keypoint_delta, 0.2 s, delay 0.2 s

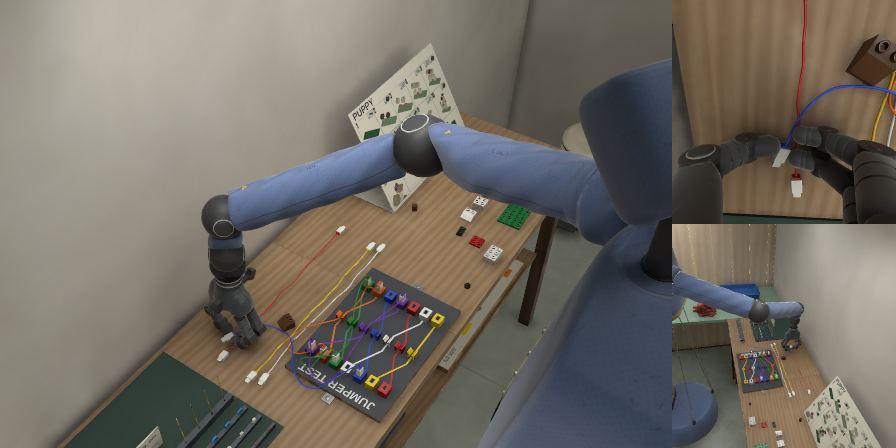R -248 1443 1129, -4 100 -3, 81 1 -58, 11, tips 0 -16 158, 15 19 159, -15 16 160. Base. Camera 1445, -1 69 72, 100 1 0

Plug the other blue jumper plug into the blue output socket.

R500504500504500497493500505t500505497i500495500m500495498 B500500500
